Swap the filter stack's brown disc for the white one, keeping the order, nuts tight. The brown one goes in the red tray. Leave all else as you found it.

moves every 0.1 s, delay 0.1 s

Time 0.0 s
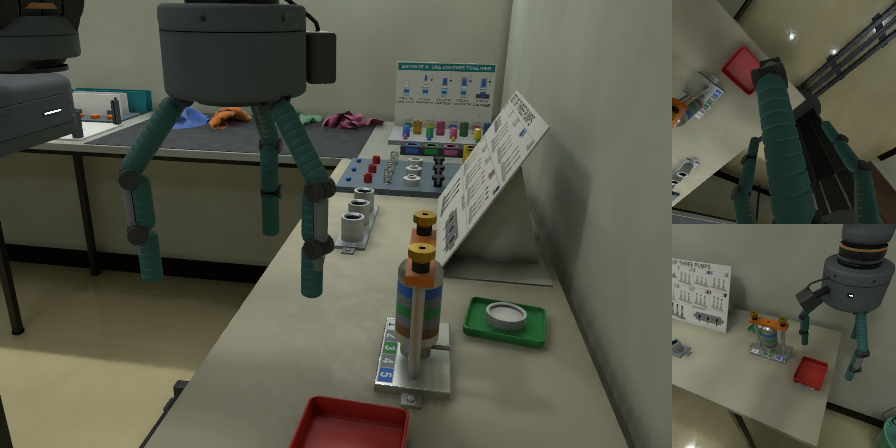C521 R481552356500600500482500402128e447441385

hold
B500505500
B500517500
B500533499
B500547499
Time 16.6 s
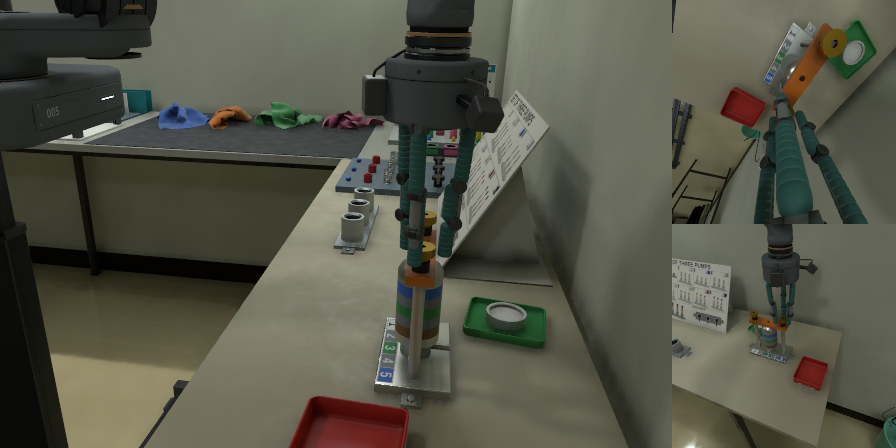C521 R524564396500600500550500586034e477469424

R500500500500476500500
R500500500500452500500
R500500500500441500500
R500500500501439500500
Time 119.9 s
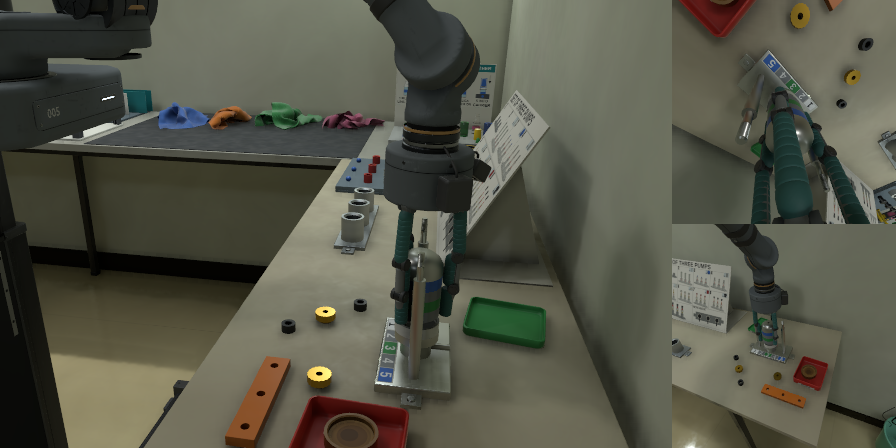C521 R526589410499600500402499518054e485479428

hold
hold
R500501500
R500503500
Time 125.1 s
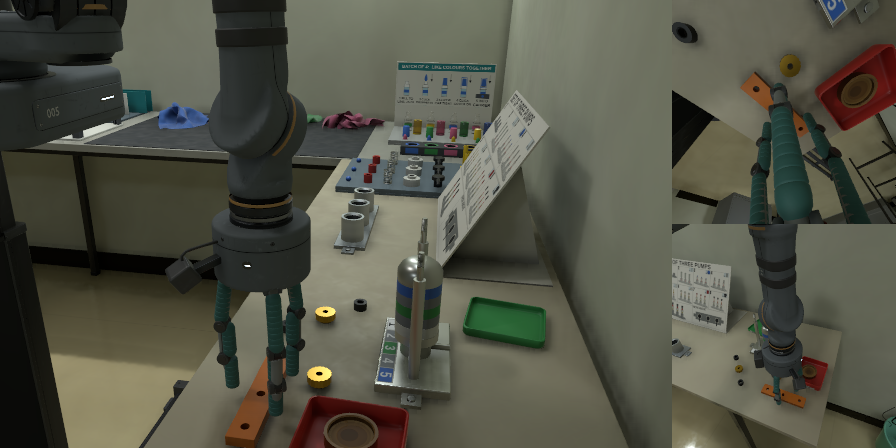C521 R481604387500600500598500482067e472472394

R500508500
hold
R500501500
R500500500500500500477
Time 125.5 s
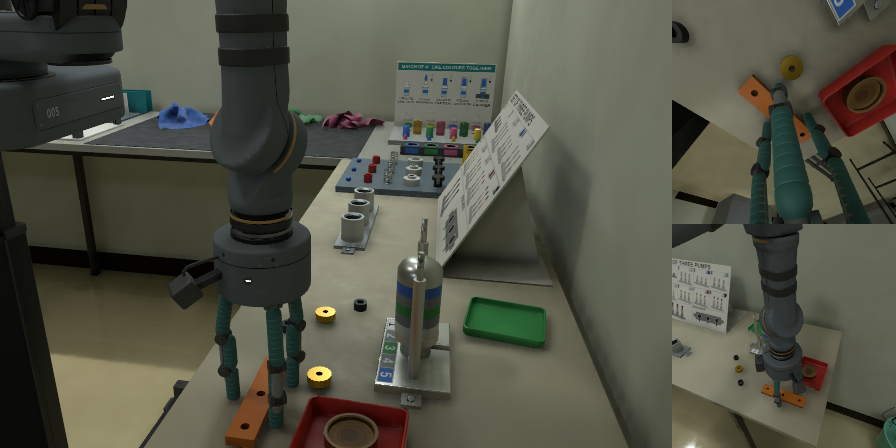C521 R481607387500600500598500482067e473476393

hold
hold
hold
hold
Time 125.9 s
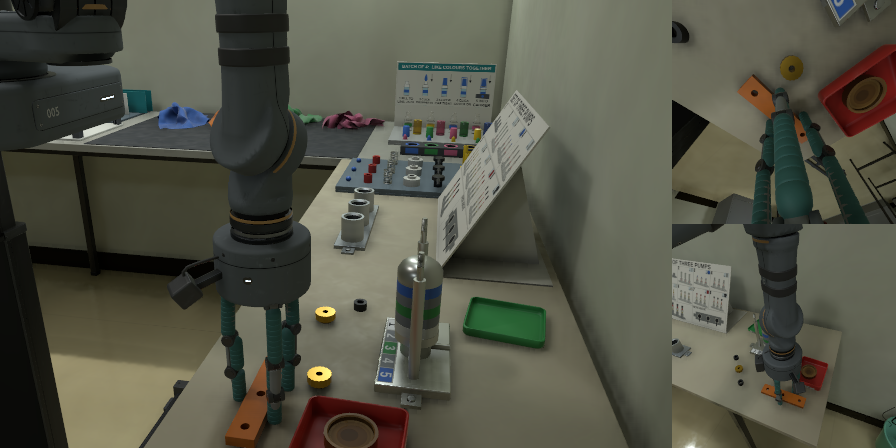C521 R481607387500600500598500482048e473476393

hold
hold
R500500500500500500495
hold
hold
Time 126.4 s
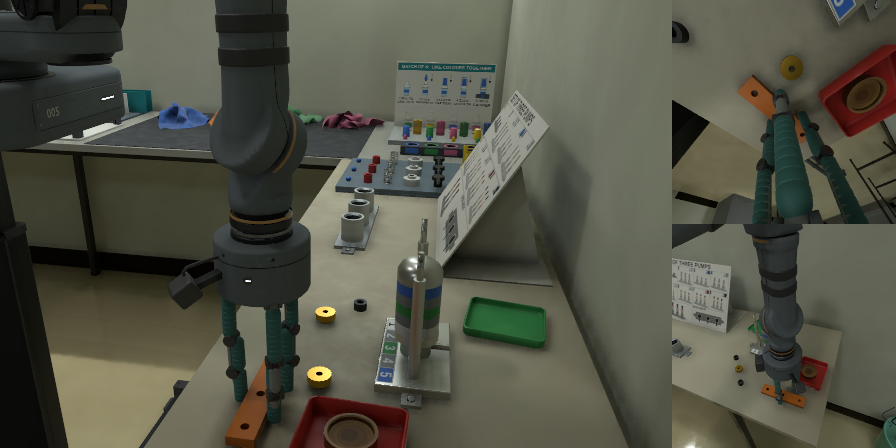C521 R481607387500600500598500482047e473476393

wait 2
R500496500
R501491502
R503483507
R505476514
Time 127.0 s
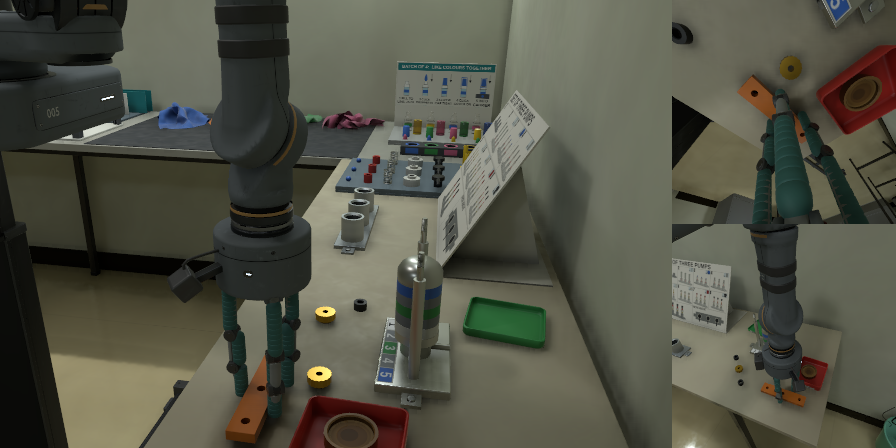C521 R481604387500600500598500482047e473474393

R509472523
R512470531500500500500
R516470535
R519470537
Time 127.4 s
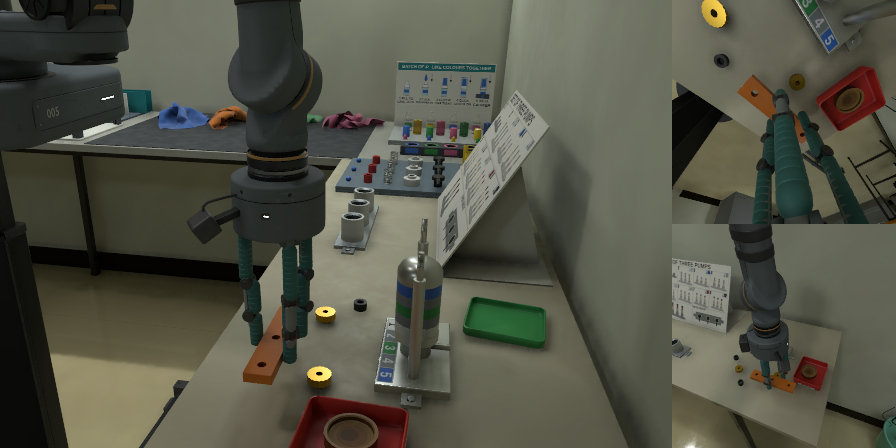C521 R485592398500600500598500482047e473463404

R523470533
R526470528
R530470521e496486530
R532470515500500500500
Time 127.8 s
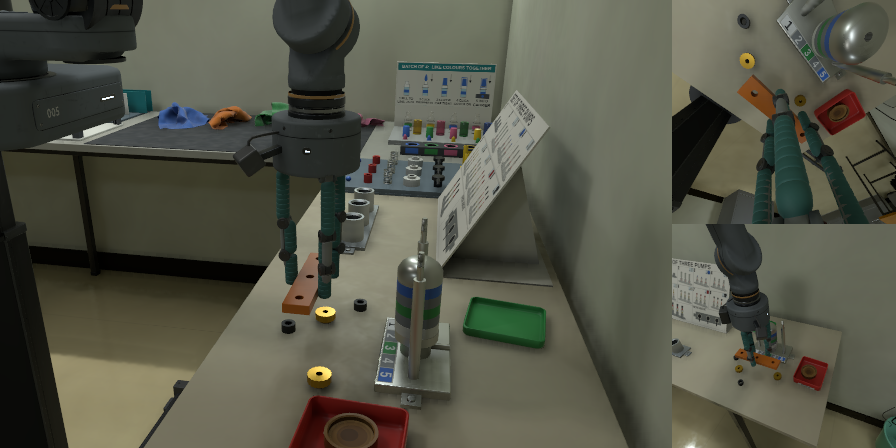C521 R496579412500600500598500482047e472454419

R536470508
R539470502
R541472495
R541474492
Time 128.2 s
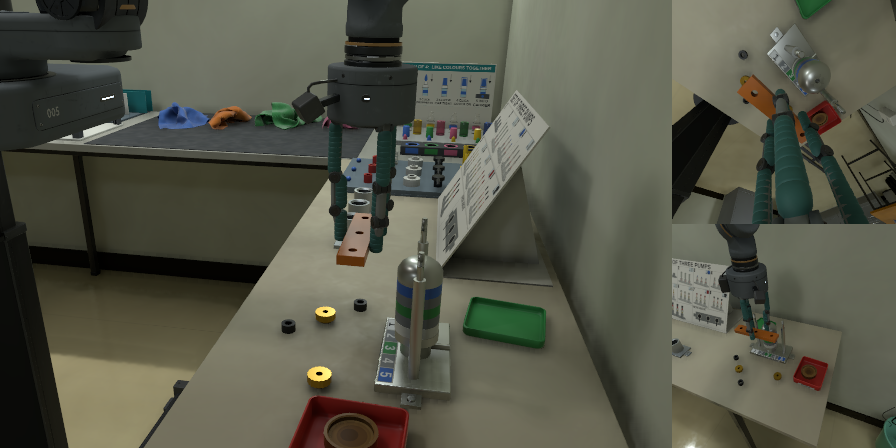C521 R511566414499600499598500482047e472451427

R536482491
R531490491
R522500493
R513505495
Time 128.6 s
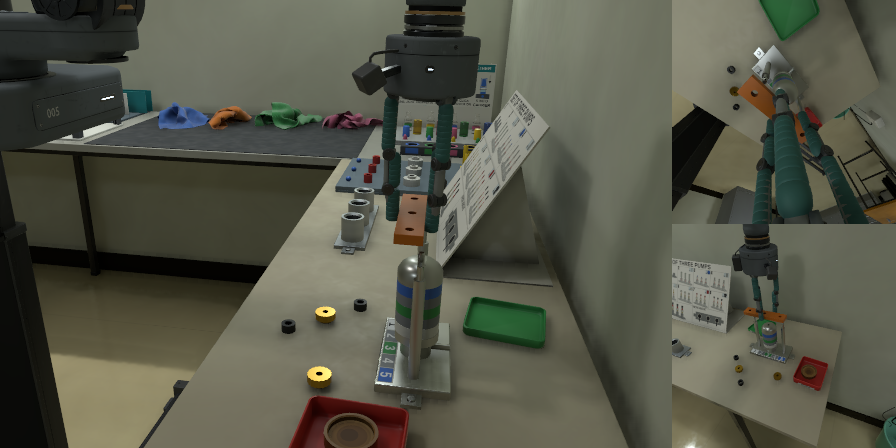C521 R526559411499600500598501482047e477457426

R506505497
hold
hold
hold
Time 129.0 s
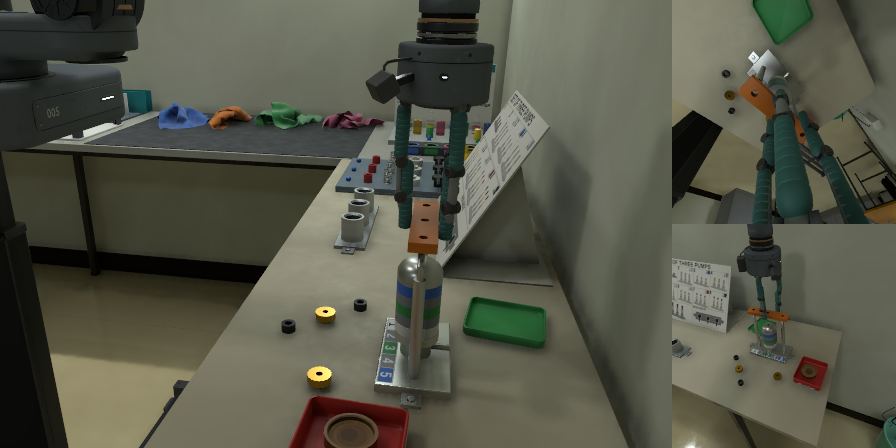C521 R528561410500600500598500482047e479460425

R500500501
R500501501
R500503501
R500504500
R500505500
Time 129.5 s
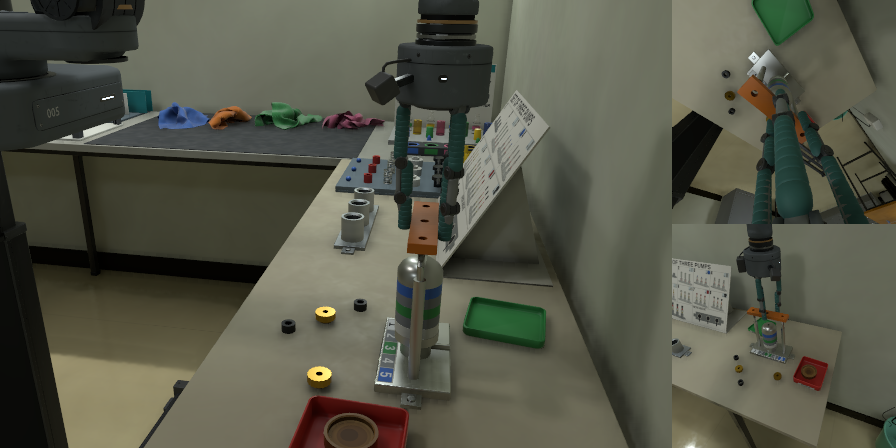C521 R528562410500600500598500482047e479460425

R499505500
R499505500
R500505500
R500505500
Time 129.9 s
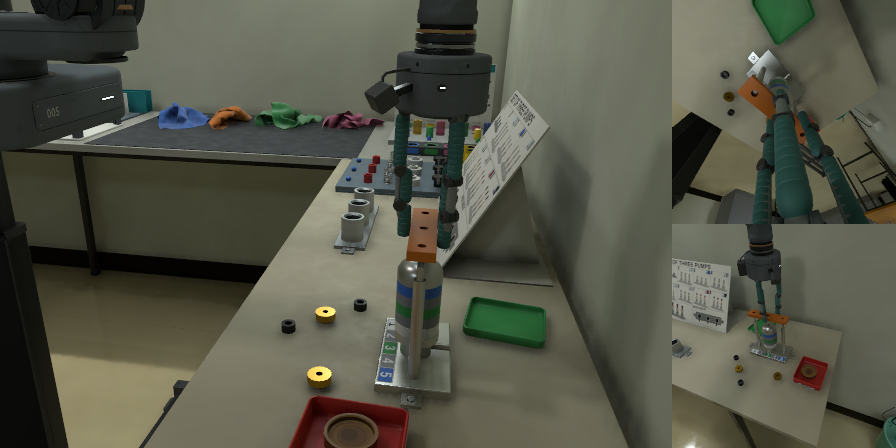C521 R528564410500600500598500482047e480461424

R500505500
R500505500
R500505500
R500505500
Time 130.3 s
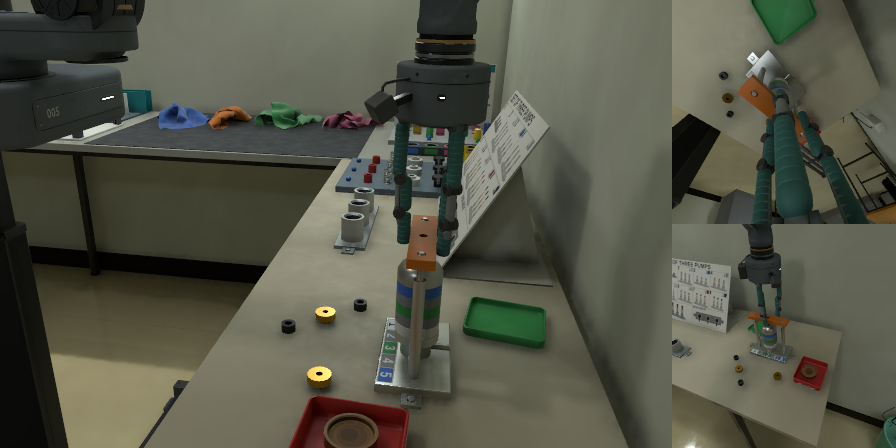C521 R528566410500600500598500482047e480463424

R499505500
R499505500
R500504500
R500504500
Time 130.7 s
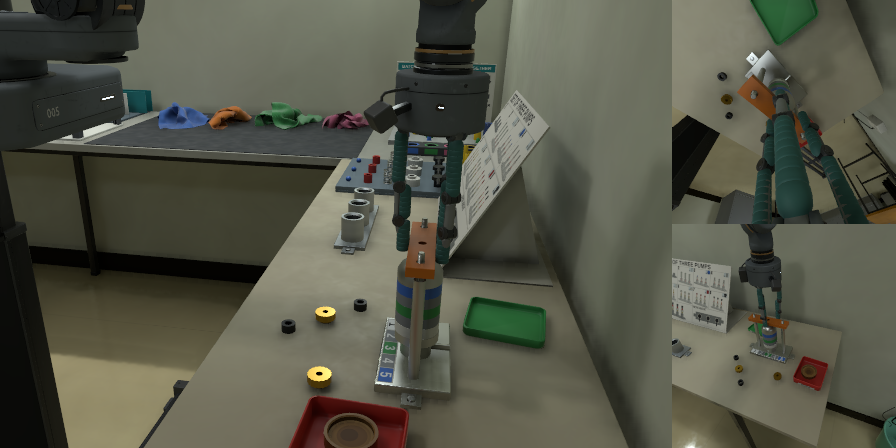C521 R528569410500600500598500482047e481464424

R500505500
R500504500
hold
R500500500
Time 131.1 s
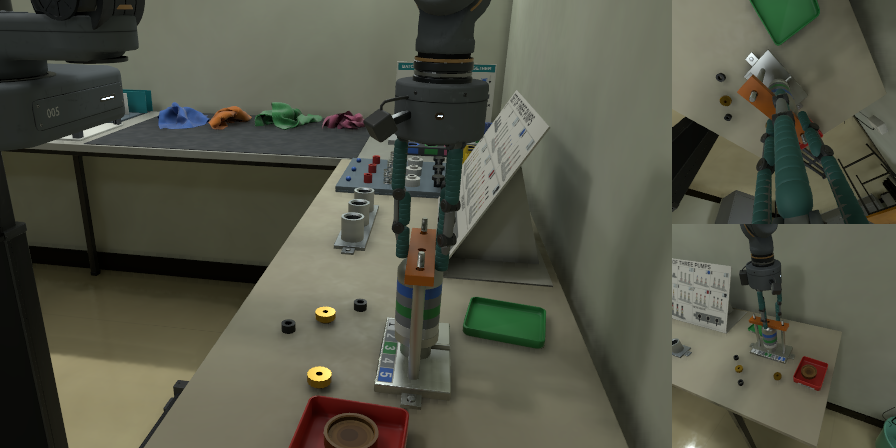C521 R528571410500600500598500482047e482465424

hold
hold
R500500500500500500515
hold
hold
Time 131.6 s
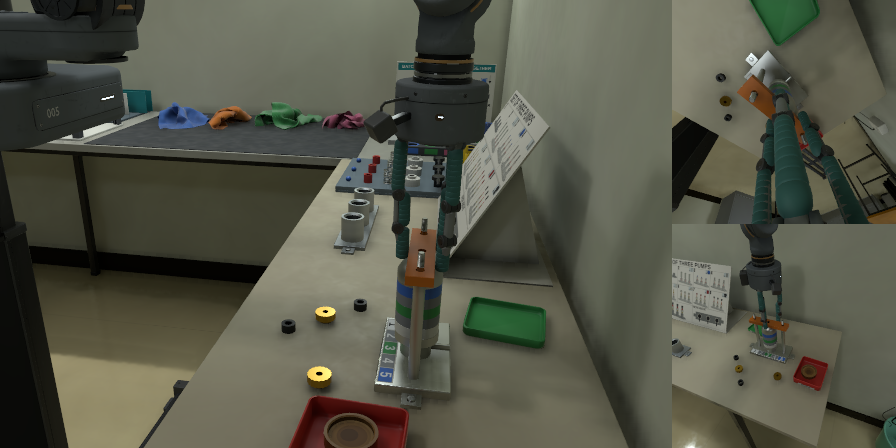C521 R528571410500600500598500482050e482465424

hold
hold
hold
R500498500
R500494500
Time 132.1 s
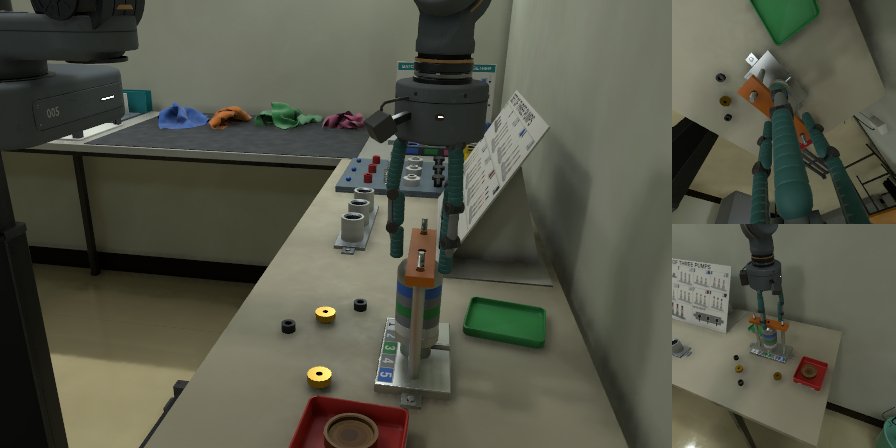C521 R528571410500600500598500482062e482465424

R500489500
R499483500
R497483500500500500474
R491488501
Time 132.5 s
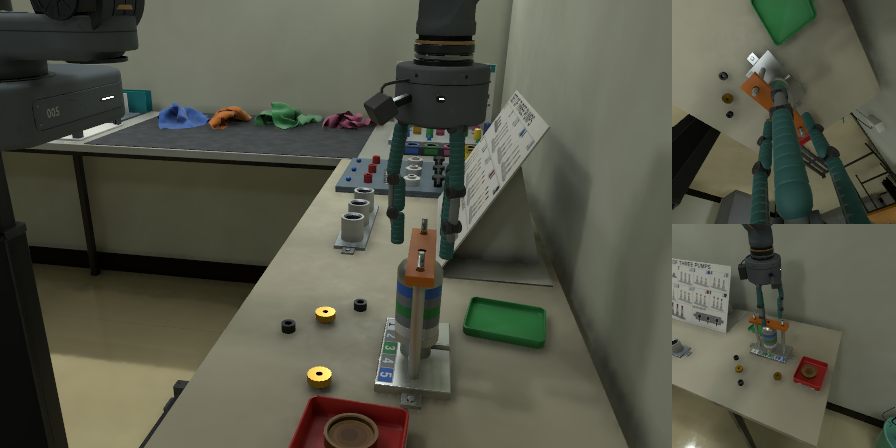C521 R528565410500600500598500482062e480462424

R483495503
R474501504
R467509507
R463517510
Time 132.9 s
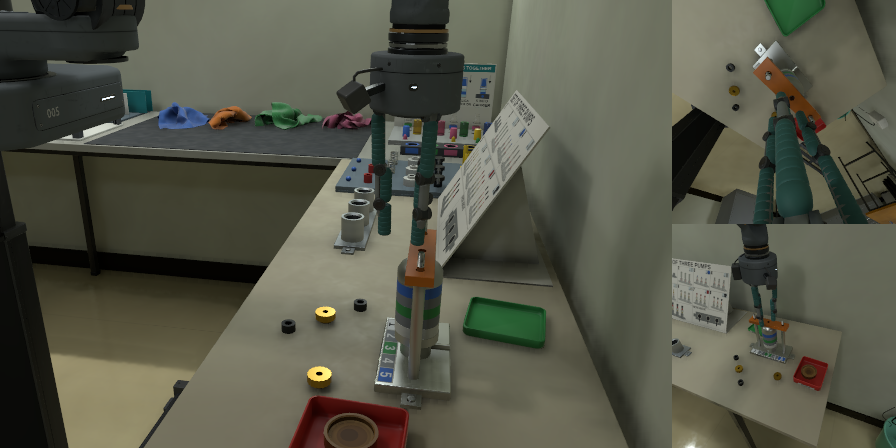C521 R519564411501600500598499482036e476456425

R465526514
R471532519
R479536524
R488537529
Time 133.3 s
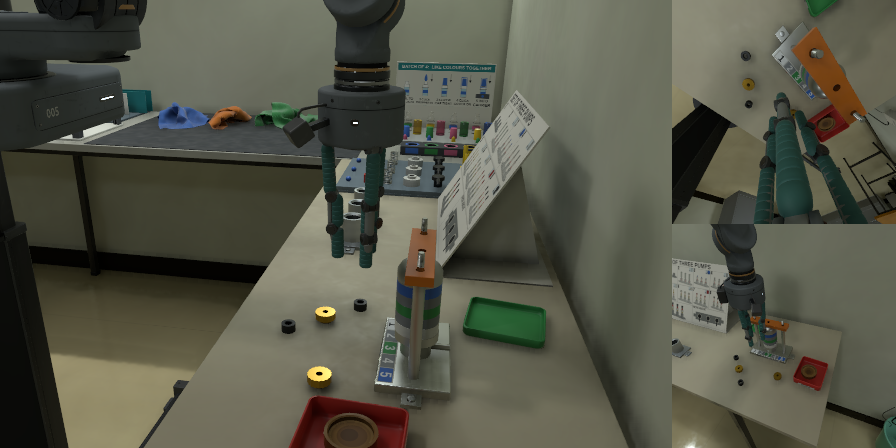C521 R506576418501600500598499482036e474453427

R498537534
R506537538
R510535537
R512530533
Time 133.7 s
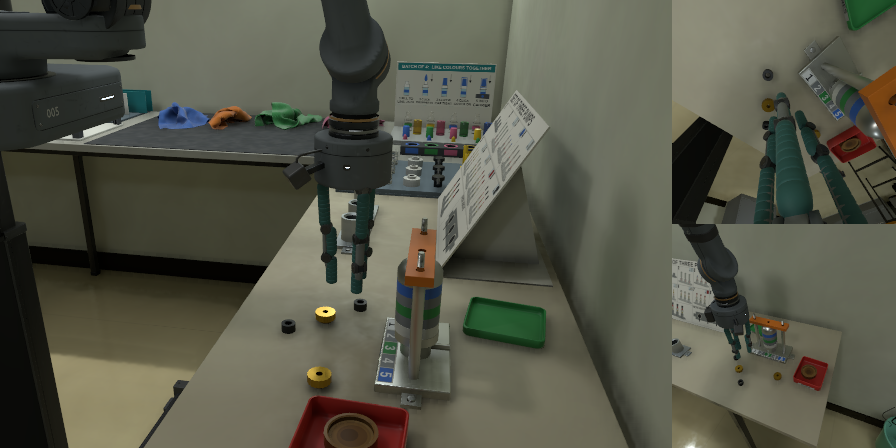C521 R506592433500600500598500482036e483463435

R510523525
R507515516
R504508509
hold
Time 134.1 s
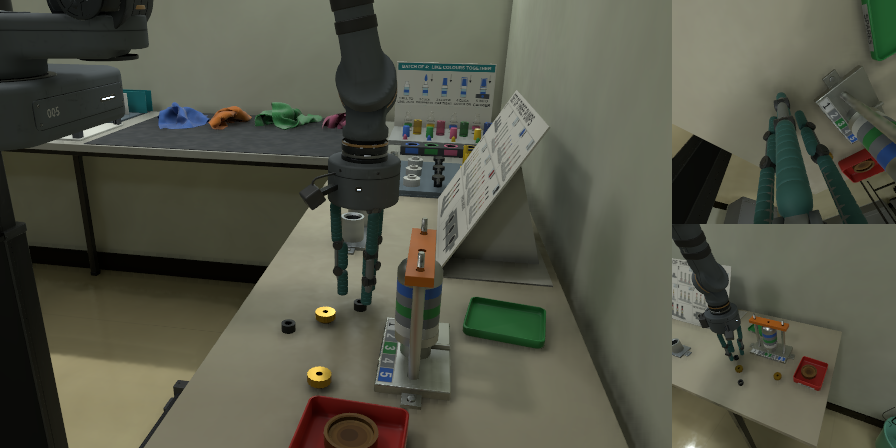C521 R510601442500600500598500482036e489473444

hold
hold
hold
hold
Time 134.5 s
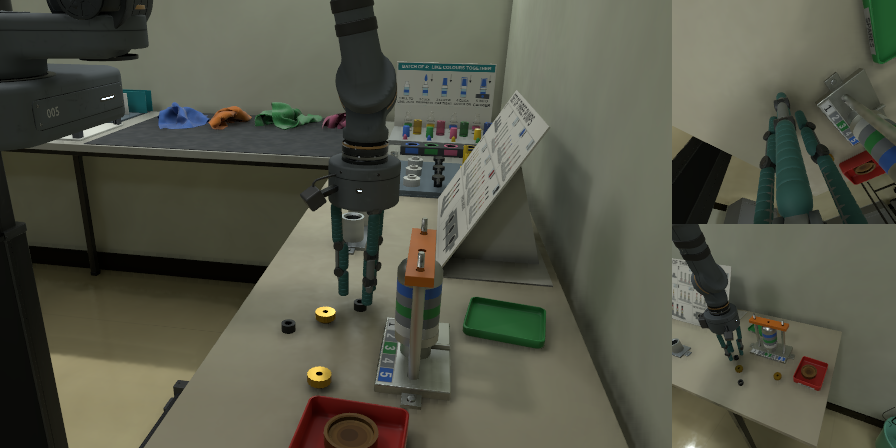C521 R510601443500600500598500482036e489473445

R501506500
R501512500
R500513500
R500510500
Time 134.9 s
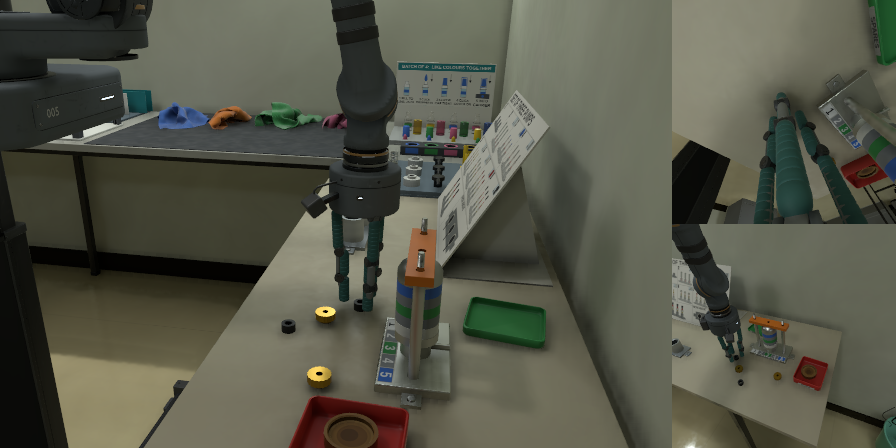C521 R510605443500600500598500482036e490476444

R500505500
hold
hold
R500500500500500500478
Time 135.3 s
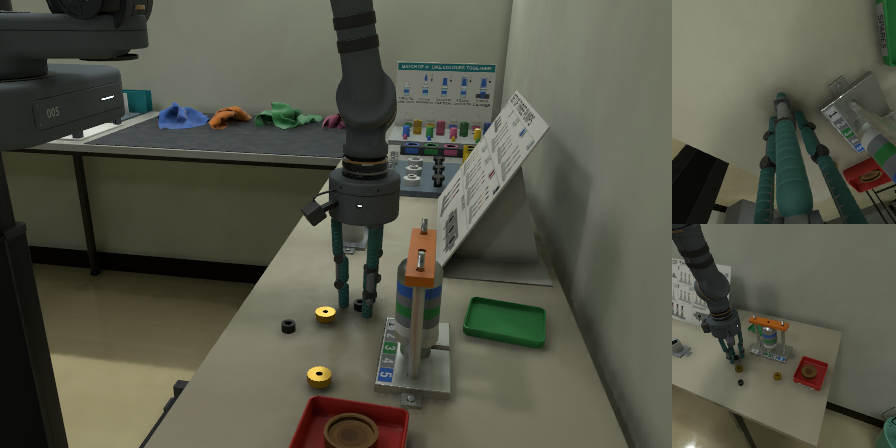C521 R510607443500600500598500482036e491478444

hold
hold
hold
hold
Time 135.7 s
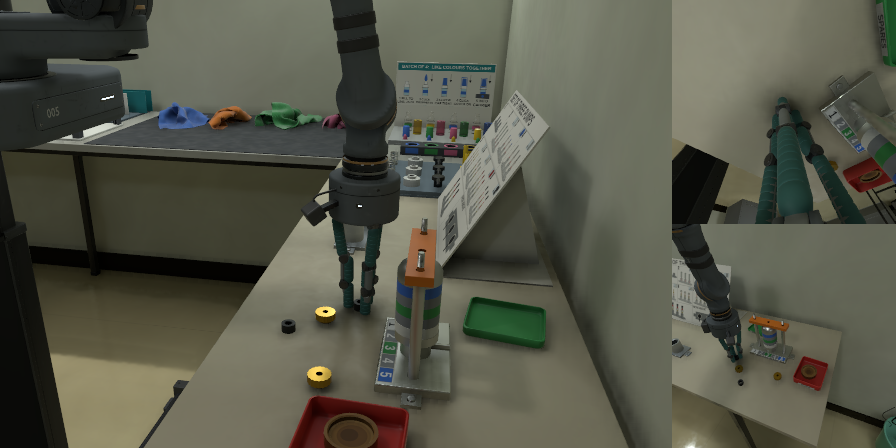C521 R510607443500600500598500482021e491478444

hold
hold
R500500500500500500494
hold
hold
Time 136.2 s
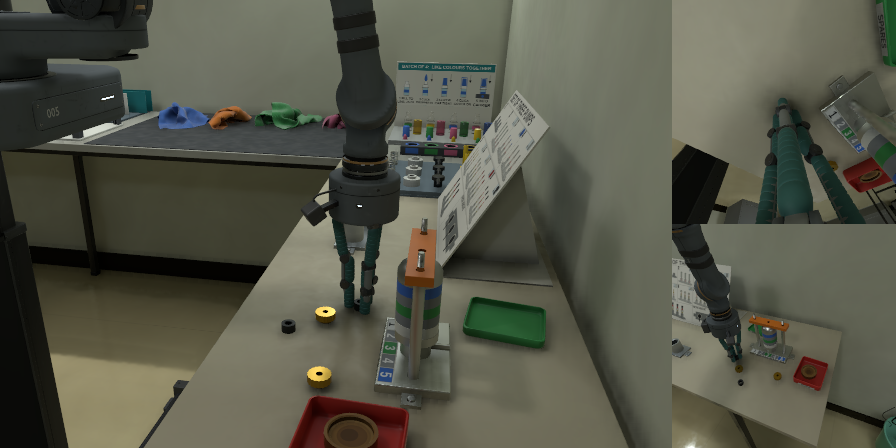C521 R510607443500600500598500482018e491478444

hold
hold
R500496500
R500491500
R500483500
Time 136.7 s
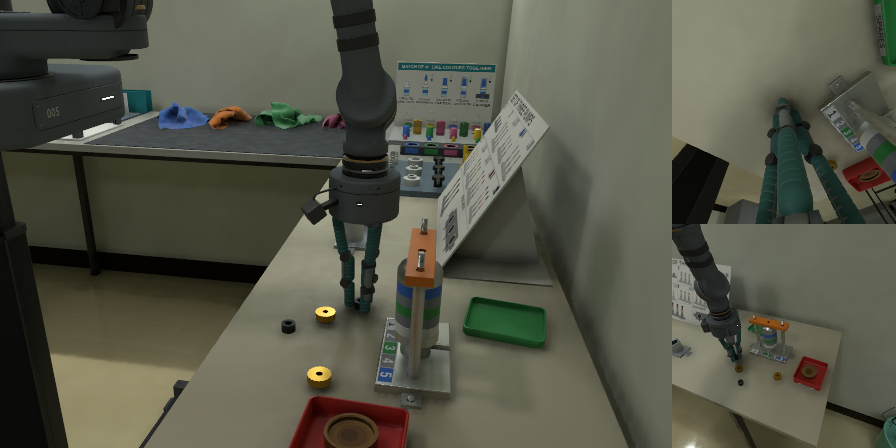C521 R510605443500600500598500482018e491478444

R500476500
R500469500
R500466500
R500465500
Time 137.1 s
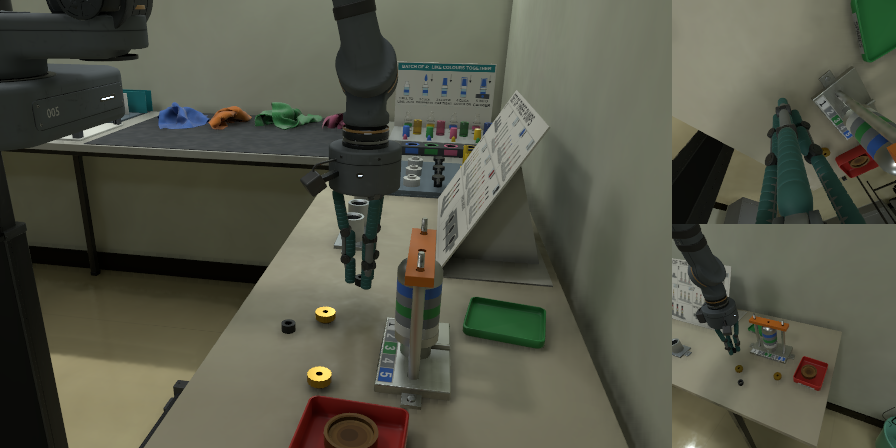C521 R510594443501600500598499482018e487469445

R501465499
R505464496
R509464492
R515465485
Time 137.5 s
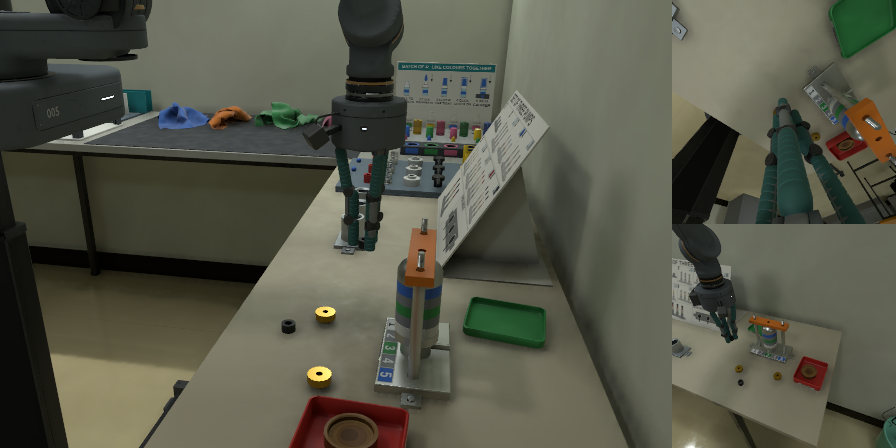C521 R511579442500600500598500482018e480457445

R521466479
R526467474
R528470472
R526479474
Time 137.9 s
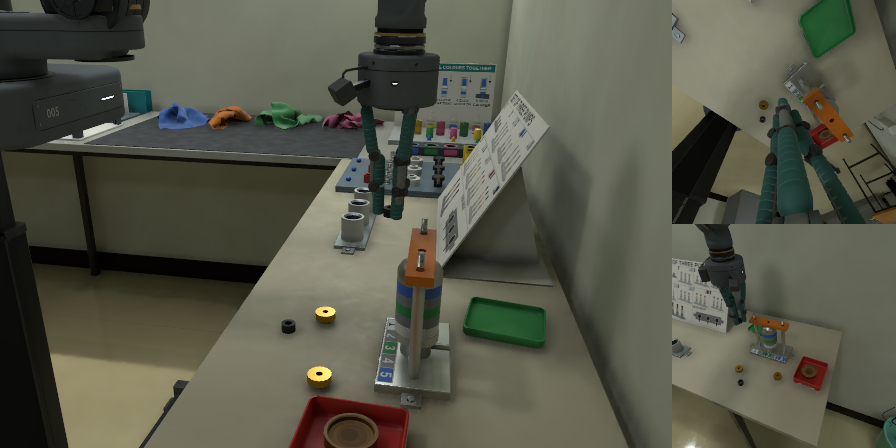C521 R520564432500600500598500482018e476453440

R522489478
R516500485
R510506491
R504505496
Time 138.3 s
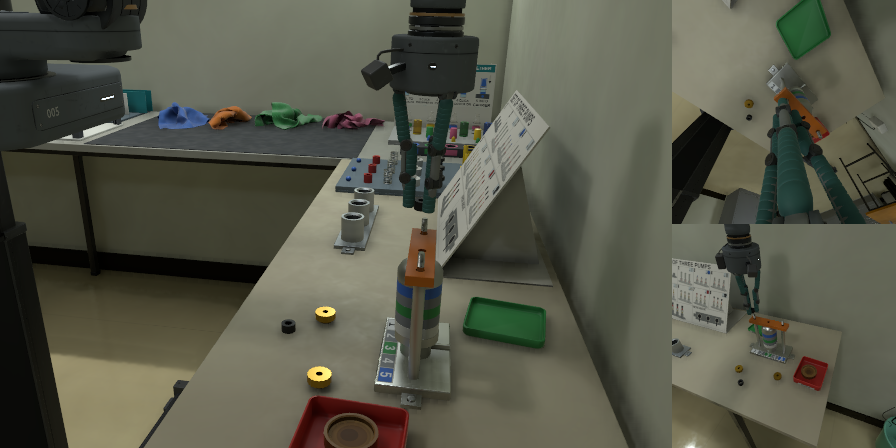C521 R528560424499600500598501482018e478457434

hold
R500500500
hold
hold
R500501500
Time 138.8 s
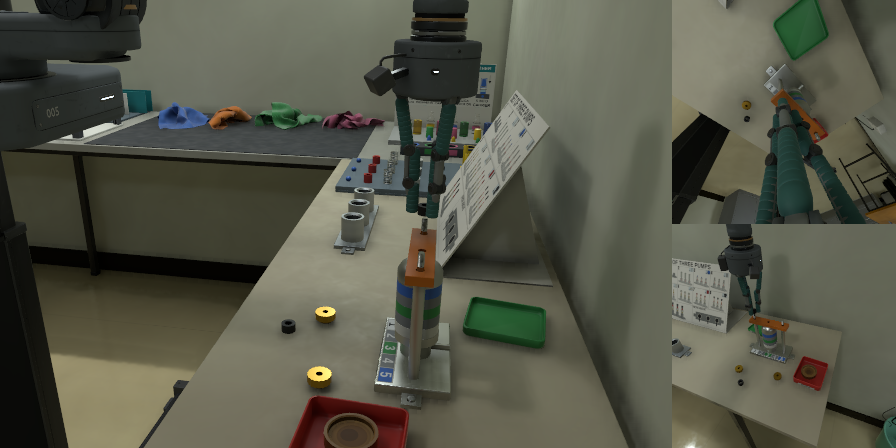C521 R528561424500600500598500482018e479458433

R500502500
R500504500
R500505500
R500506500
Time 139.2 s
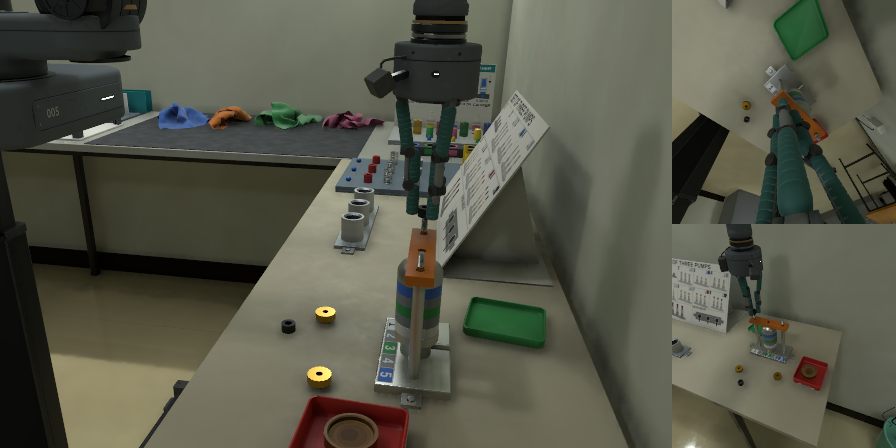C521 R529562424500600500598500482018e480458433

R500506500
R500506500
R500506500
R500506500
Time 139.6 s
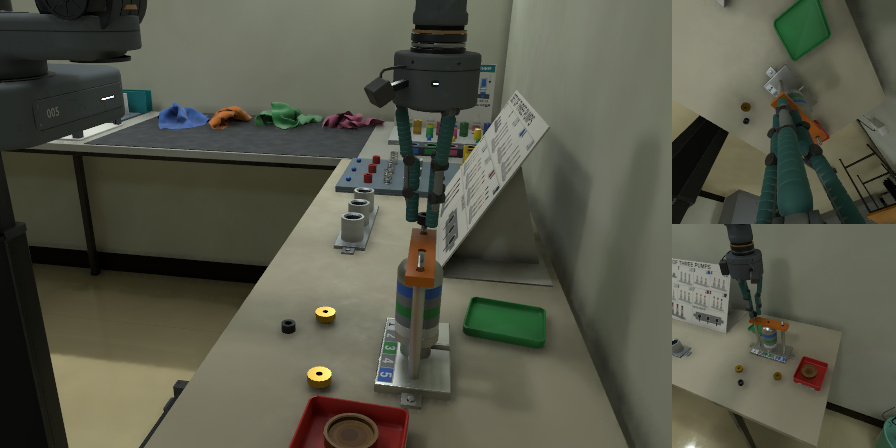C521 R529565424500600500598500482018e480460433

R500506500
R500506500
R500505501
hold
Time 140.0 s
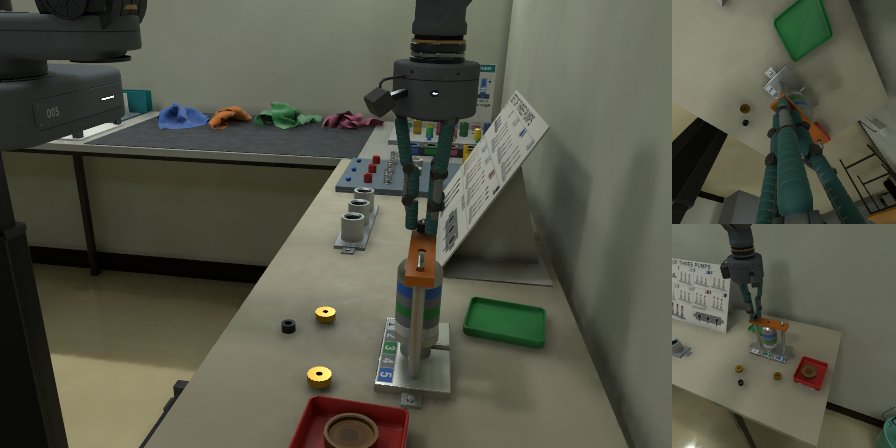C521 R529567424500600500598500482018e481461433

R500501500
hold
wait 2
R500500500500501500512
hold
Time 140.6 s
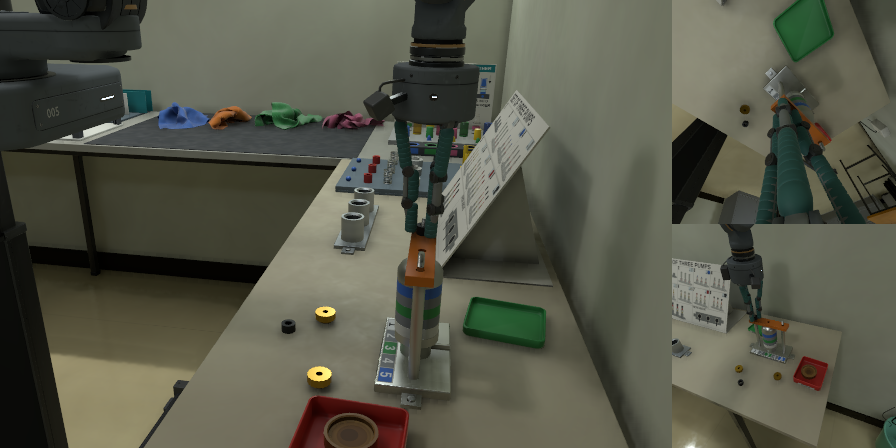C521 R529568424500600500598500482018e481461433

R500500500500500500500
hold
hold
hold
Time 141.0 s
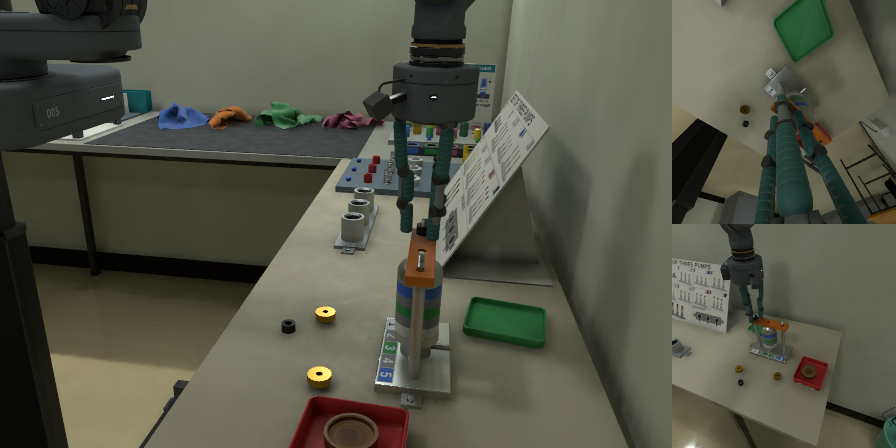C521 R529568424500600500598500481030e481461433

R500498500
R500493500
R500486500
R498479501500499500500
R494479502500498500514
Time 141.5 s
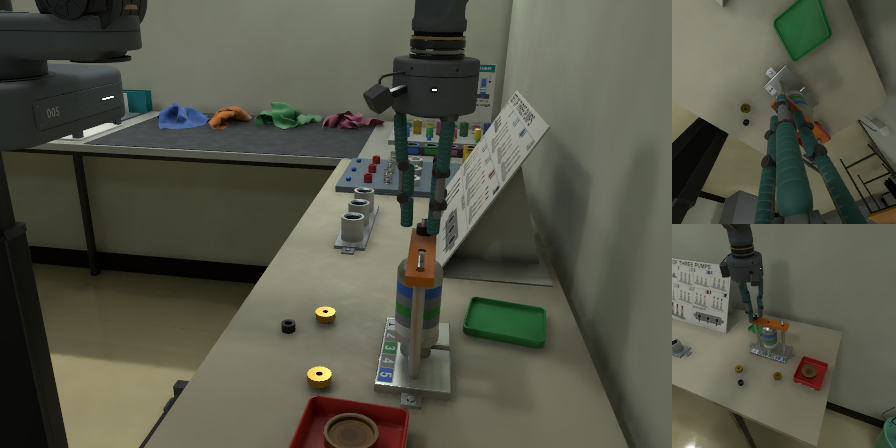C521 R529565424500600500598500481030e480460433

R488487504500496500500e490487506
R482501505500494500500e492490507
R476517508500493501500
R471529509500491501500
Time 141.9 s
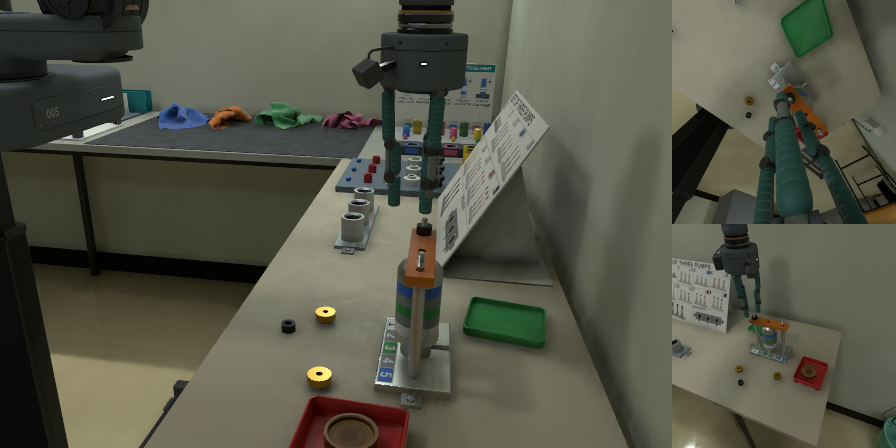C521 R524560425501600500599499487041e476454435

R468537509500490500500
R466539510500490500500
R466540511500490500500
R469540510500490500500
